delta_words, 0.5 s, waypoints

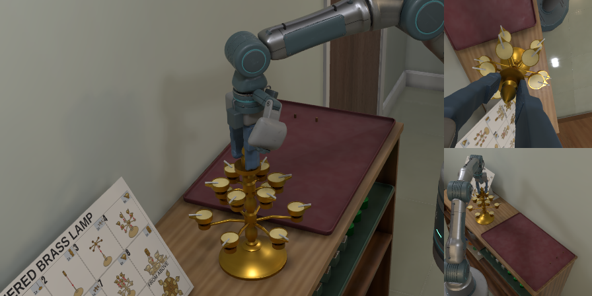R 9 837 1338, -1 100 0, 51 0 -86, 34. Base. Camera 1961, -3 51 86, 100 6 0

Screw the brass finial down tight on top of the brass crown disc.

R right 7 away 15 tipaway 1 ccw 66 close 1 B500500500
